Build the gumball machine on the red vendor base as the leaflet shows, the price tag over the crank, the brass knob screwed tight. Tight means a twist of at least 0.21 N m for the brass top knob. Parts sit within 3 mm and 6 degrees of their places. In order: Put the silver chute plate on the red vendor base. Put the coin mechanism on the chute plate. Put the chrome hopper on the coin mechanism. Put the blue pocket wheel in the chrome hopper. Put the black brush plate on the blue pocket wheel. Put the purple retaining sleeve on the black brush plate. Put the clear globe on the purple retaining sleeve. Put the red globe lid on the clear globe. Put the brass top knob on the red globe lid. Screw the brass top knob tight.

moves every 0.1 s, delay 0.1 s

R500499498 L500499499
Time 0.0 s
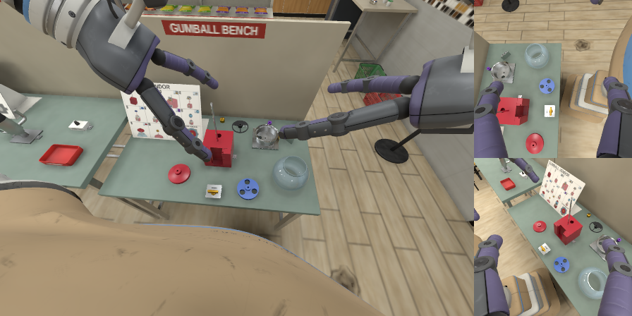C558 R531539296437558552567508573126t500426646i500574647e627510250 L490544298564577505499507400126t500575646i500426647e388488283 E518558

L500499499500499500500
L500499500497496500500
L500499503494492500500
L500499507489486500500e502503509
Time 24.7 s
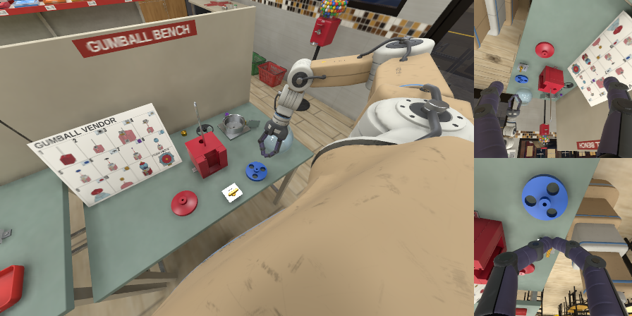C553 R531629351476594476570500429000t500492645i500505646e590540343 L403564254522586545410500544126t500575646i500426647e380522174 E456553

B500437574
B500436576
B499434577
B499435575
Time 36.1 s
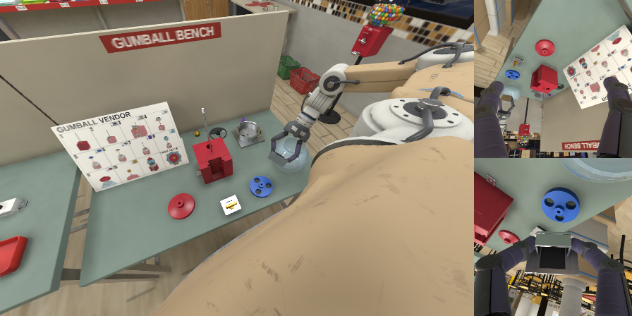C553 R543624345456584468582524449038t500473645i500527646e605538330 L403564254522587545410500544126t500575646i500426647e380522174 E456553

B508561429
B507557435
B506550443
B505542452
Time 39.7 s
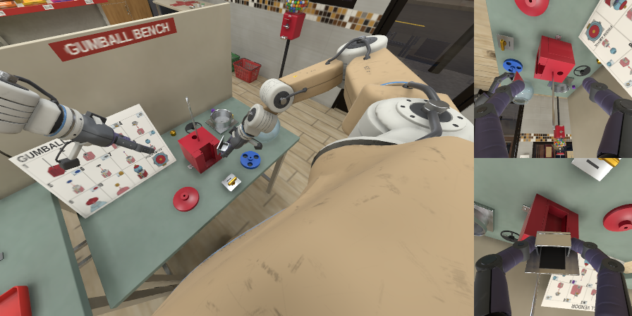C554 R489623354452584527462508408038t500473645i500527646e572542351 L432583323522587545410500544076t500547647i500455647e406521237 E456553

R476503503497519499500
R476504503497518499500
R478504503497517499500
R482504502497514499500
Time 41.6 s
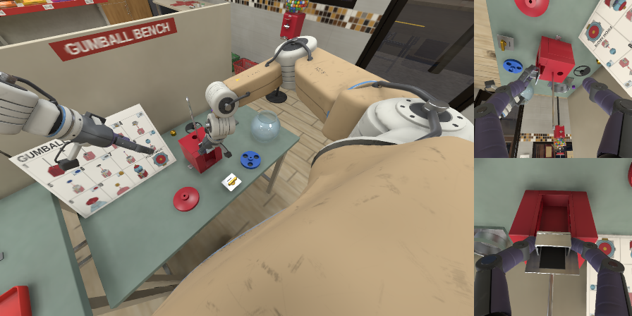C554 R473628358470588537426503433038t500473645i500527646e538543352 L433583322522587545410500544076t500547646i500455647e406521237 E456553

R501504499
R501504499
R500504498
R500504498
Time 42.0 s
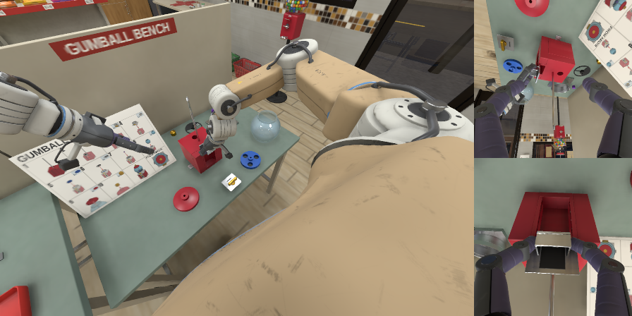C554 R473630358469588537426503432038t500473645i500527646e539545352 L433583322522587545410500544076t500547646i500455647e406521237 E456553

hold
hold
hold
R500510499e497504499
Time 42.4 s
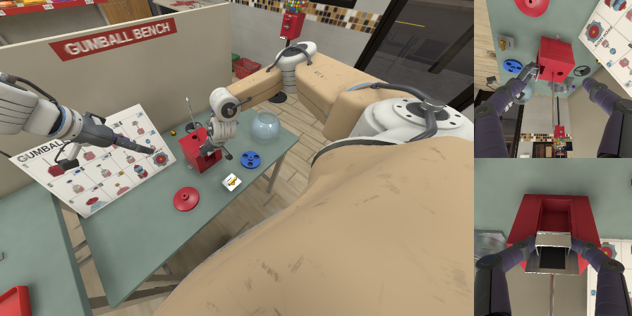C554 R473632358469588537426503432038t500473645i500527646e539546352 L433583322522587545410500544076t500547646i500455647e406521237 E456553

R500524499
R501534498
R501536498t500523492i500464483 L500499498
R501535498
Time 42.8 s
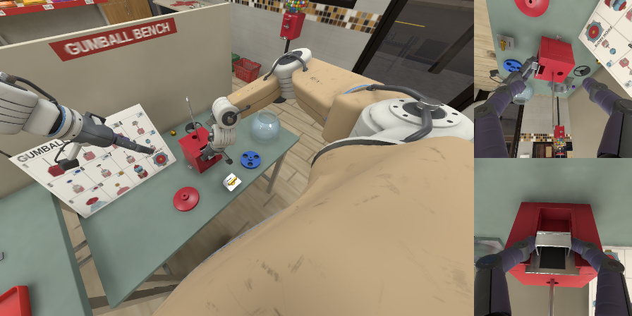C554 R473641358469588537426503432038t500473645i500527646e538551352 L432583322522587545410500544076t500547646i500455647e406521237 E456553

R500529498
R500521498
R500513498
R500507499
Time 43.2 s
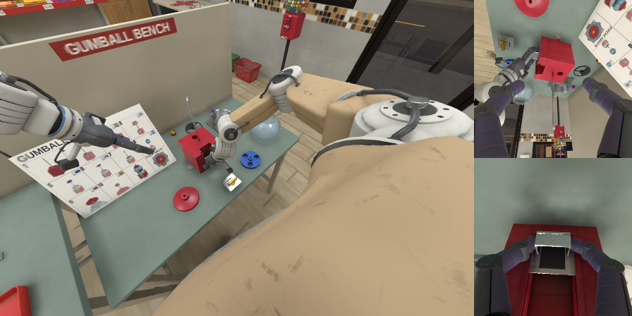C554 R473655358470588537426503432038t500473645i500527646e537559349 L432583322522587545410500544076t500547646i500455647e406521237 E456553

R501506499
R501503499
hold
R500499498
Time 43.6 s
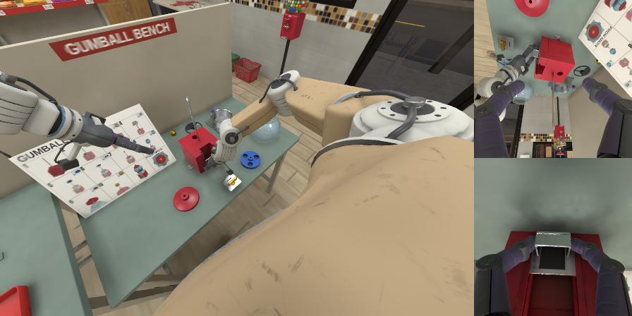C554 R473658358469588537426503432038t500473645i500527646e537561349 L432583322522587545410500544076t500547646i500455647e406521237 E456553

Re495499499
hold
hold
Rt500518494i500472489
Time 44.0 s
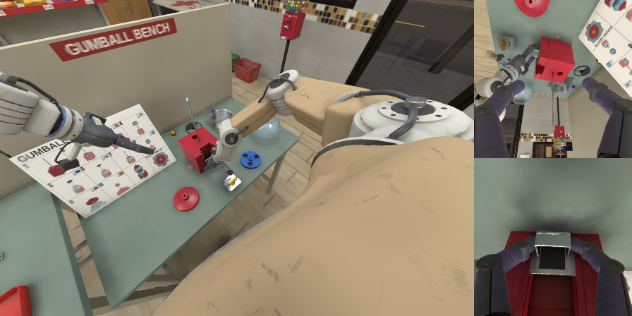C554 R473658358469588537426503433039t500472646i500527646e536560349 L432583322522587545410500544076t500547646i500455647e406521237 E456553

Rt500506499i500490498
Rt500499500i500501500
Rt500497500i500503500
Rt500495500i500505500
Rt500492500i500508500
Rt500494500
Ri500504500
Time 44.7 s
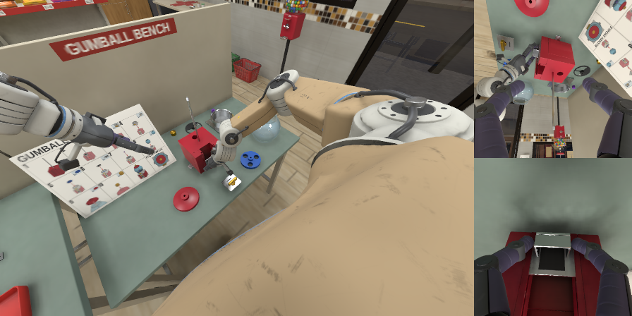C554 R473659358469588537426503432052t500465646i500533646e536561348 L432583322522587545410500544076t500547646i500455647e406521237 E456553

R501498498
R505495493
R510491487
R511489485
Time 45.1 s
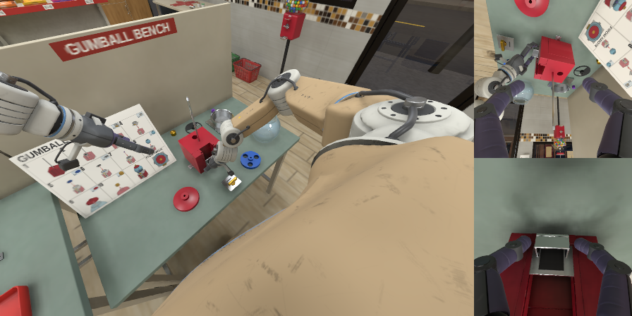C554 R475658356469588537427503432056t500463646i500536646e537560349 L432583322522587545410500544076t500547646i500455647e406521237 E456553

R510491487
R506495492
hold
hold
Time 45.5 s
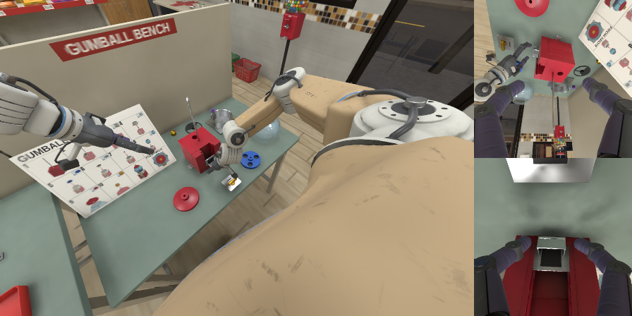C554 R478655352469588537426502432056t500463646i500536646e540559350 L432583322522587545410500544076t500547646i500455647e406521237 E456553

hold
R502495496497500496500t500495500i500505500
R505492493494499493500
R507489491490499490500
R509487491488499488500
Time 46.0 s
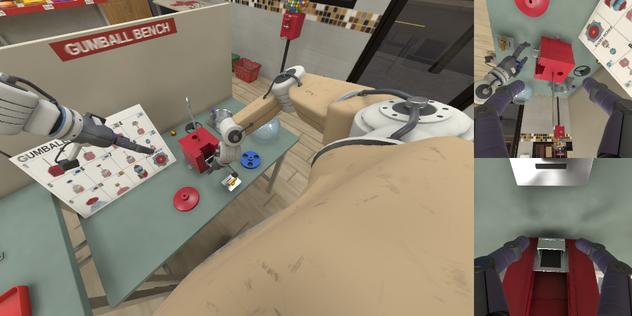C554 R479654351473591533427503432062t500460646i500539646e539558350 L432583322522587545410500544076t500547646i500455647e406521237 E456553

R510486490487499487500
R510485490486500487500e484485500
R510485490486500487500e482485499
R510485490486499486500
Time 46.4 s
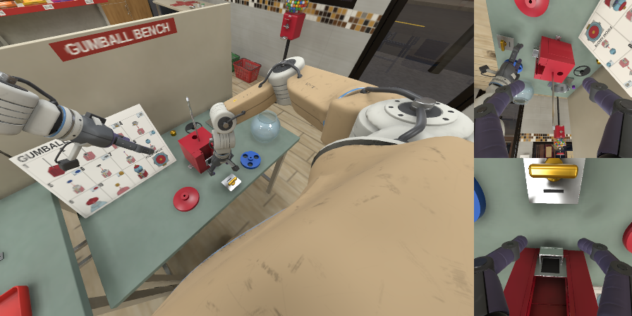C554 R484649347489598515429503430065t500458646i500540646e535552350 L432583322522587545410500544076t500547646i500455647e406521237 E456553

R510486489486499486500
R511487489486499487500e480491496
R511488489486499488500e478489495
R511490489487500488500e477490493
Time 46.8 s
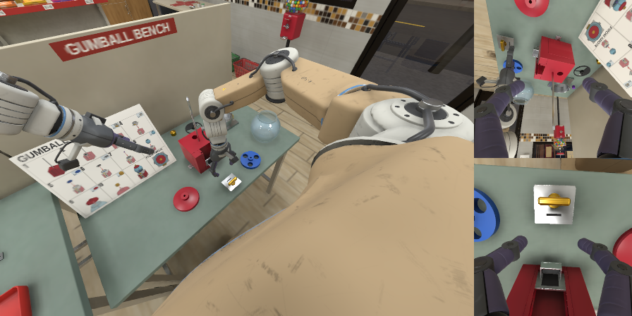C554 R489644342508600495430502429066t500458646i500540646e529547350 L432583322522587545410500544076t500547646i500455647e406521237 E456553

R509493490490500490500e479494492
R506496492493499493500e483499493
R504498495496500497500e489500497
R502499498498500499500
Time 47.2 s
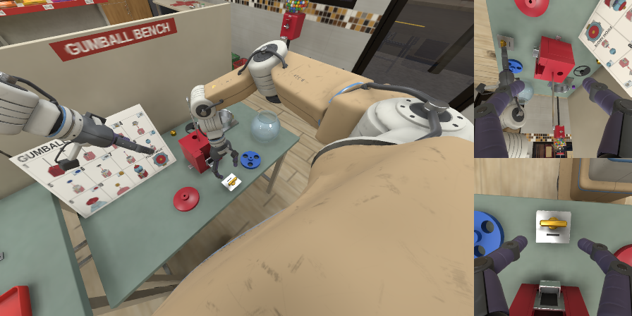C554 R493642339522596480431501428066t500458646i500540646e522545347 L433583322522587545410500544076t500547646i500455647e406521237 E456553

R501498499
hold
hold
hold
R503509495
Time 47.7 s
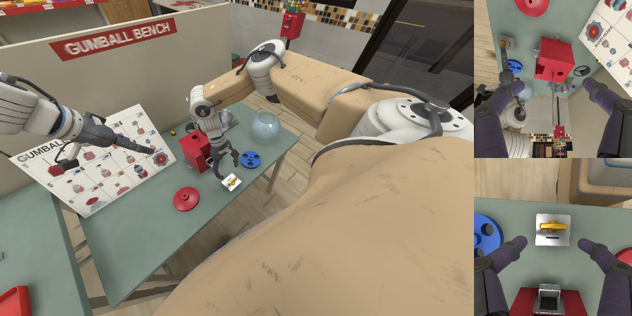C554 R493641338523595478431500428066t500458646i500540646e521544347 L433583322522587545410500544076t500547646i500455647e406521237 E456553

R506521492
R507525492
R507523492
R506520493501500501500
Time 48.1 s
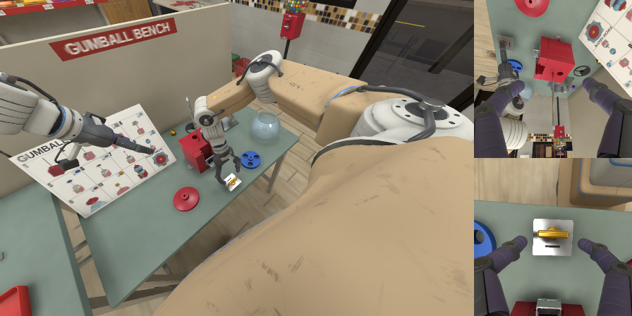C554 R495650336523595478431500428066t500458646i500540646e521549346 L433583322522587545410500544076t500547646i500455647e406521237 E456553

R505518494
R503510496
hold
hold
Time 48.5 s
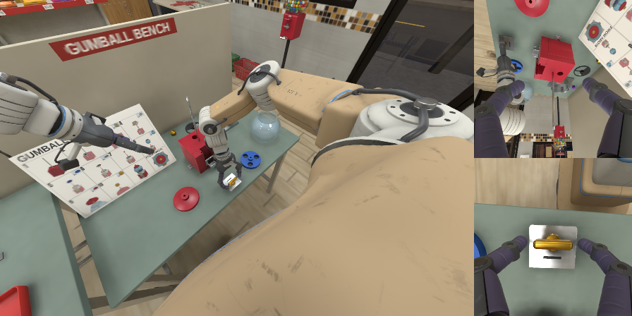C554 R497657335522595479431500428066t500458646i500540646e522554346 L433583322522587545410500544076t500547646i500455647e406521237 E456553

Rt500505500i500495500
hold
Rt500505500
Rt500505500i500495500
Rt500505500i500495500
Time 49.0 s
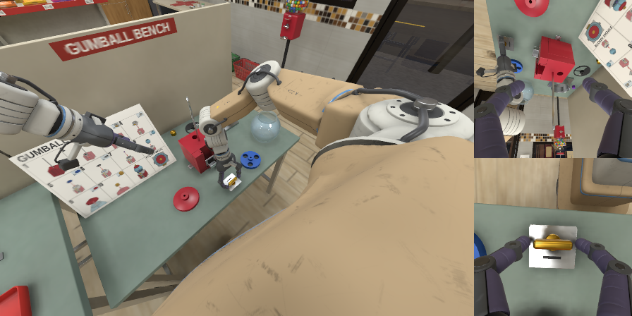C554 R497657335522595479431500428057t500463646i500536646e522554346 L433583322522587545410500544076t500547646i500455647e406521237 E456553

hold
Rt500504500i500495500
Rt500504500i500495500
Ri500495499
Rt500513497i500481495
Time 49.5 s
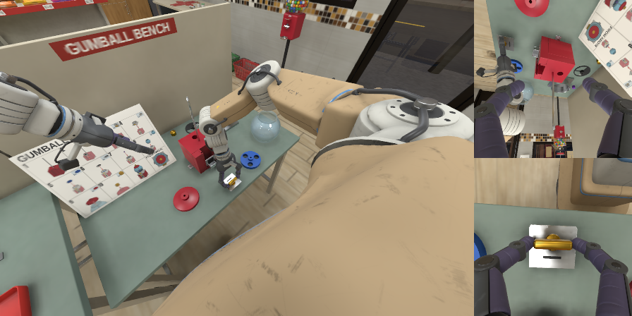C554 R497657335522595479431500428046t500469646i500531646e522554346 L433583322522587545410500544076t500547646i500455647e406521237 E456553

Rt500522493i500468488
Rt500525491i500464486
R500497499t500526491i500463485
R500488499
R500479498
R500477498
R501479499
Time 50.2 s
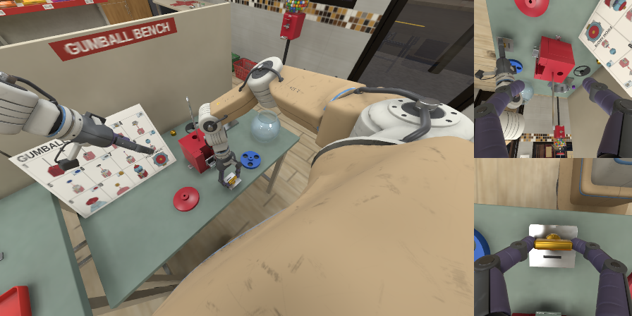C554 R497653334522595479431500428044t500470645i500530646e523552347 L433583322522587545410500544076t500547646i500455647e406521237 E456553

R501486499
hold
R500497498
hold
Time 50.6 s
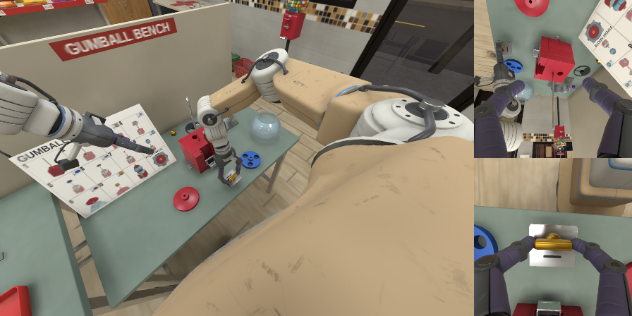C554 R497648335522595479431500428044t500470645i500530646e525549348 L432583322522587545410500544076t500547646i500455647e406521237 E456553

B500500499
B502501491
B506501476
B510501460
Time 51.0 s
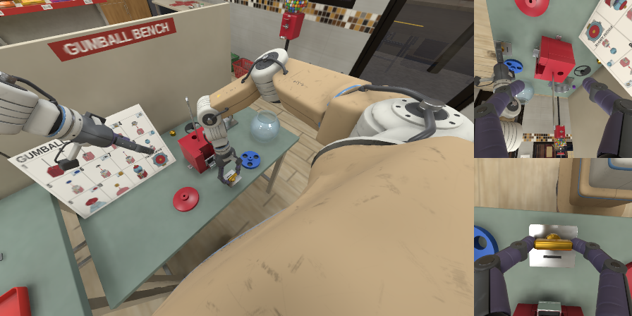C554 R497648334522595479431500428044t500470645i500530646e524549348 L432583322522587545410500544076t500547646i500455647e406521237 E456553

B514501447
B516501438
B517501431
B517501432
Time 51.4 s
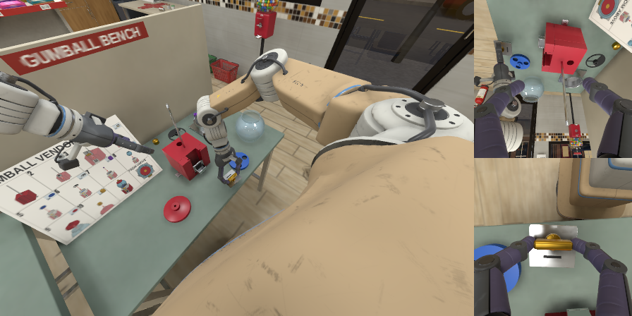C554 R497648335522595479431500428044t500470645i500530646e524549348 L432583322522587545410500544076t500547646i500455647e406521237 E456553

B517501435
B515501443
B510501457
B507501471
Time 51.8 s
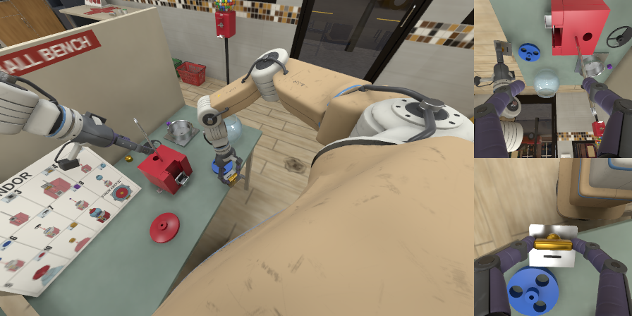C554 R497648334522595479431500428044t500470645i500530646e525549348 L433583322522587545410500544076t500547646i500455647e406521236 E456553

hold
hold
hold
hold
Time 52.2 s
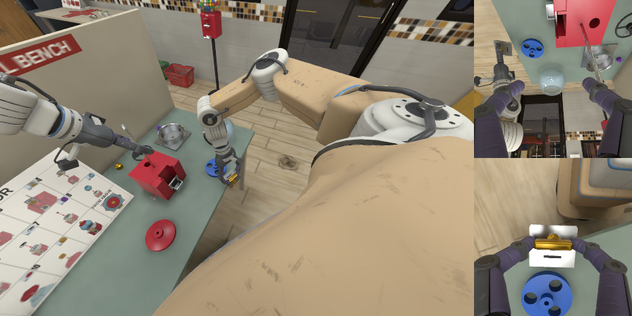C554 R497648334522595479431500428044t500470645i500530646e525548348 L433583322522587545410500544076t500547646i500455647e406521236 E456553

hold
R500492499502499504500 L495498486500497500500
R499485498504498508500 L489498473500493500500
R497479496505497511500 L485498461501490500500
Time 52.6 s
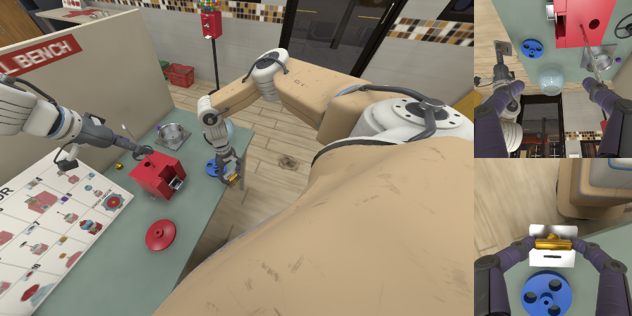C554 R497647334520596480431499428044t500470645i500530646e526548348 L432583320521587545409500542076t500547646i500455647e404521235 E456553

R495476496506497514500 L482499453500488500500
R491474497508497516500 L480499451499487500500
R488474496508497517500 L480499450499487500500
R485477496508496517500 L481500453499487499500
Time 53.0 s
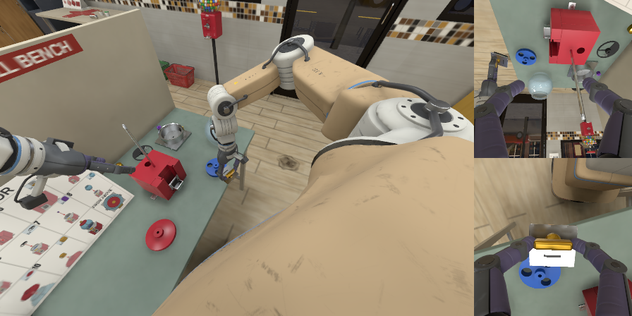C554 R494638334501599490435493424044t500470645i500530646e538542353 L424583303513586549403499526076t500547646i500455647e391523220 E456553

R482479496509496517500 L481500455499488499500e484499465
R481482495509497516500 L485499463499490500500e489493470
R480483495509497517500 L489499472499493500500e494490477
R479485495509497517500 L495499485499496500500e498493489
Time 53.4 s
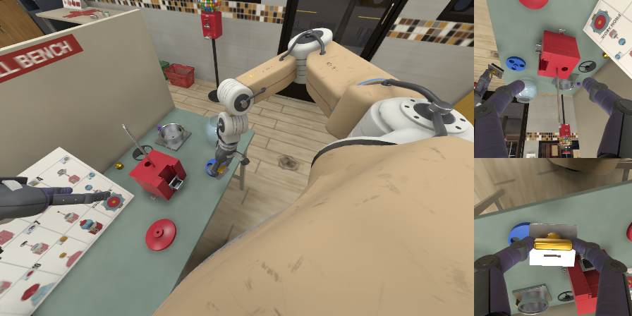C554 R486630333477597502442488420044t500470645i500530646e546540354 L416583285504586551400500509076t500547646i500455647e384522205 E456553

R478487495510497516500 L499499495e500497498
R478489496510497516500
R477489495510497517500
R477490494510497517500
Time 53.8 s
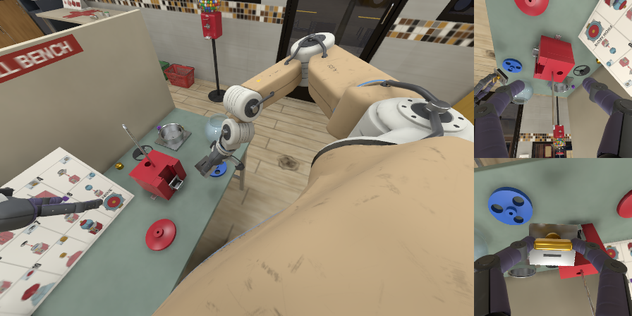C554 R475624332454588514449486415044t500470645i500530646e548543354 L415583281503587550400500505076t500547646i500455647e383520202 E456553

R475491494511498517500
R475493494511498517500e511528495
R475495494510498516500e514535492
R476495496510498516500e516545487
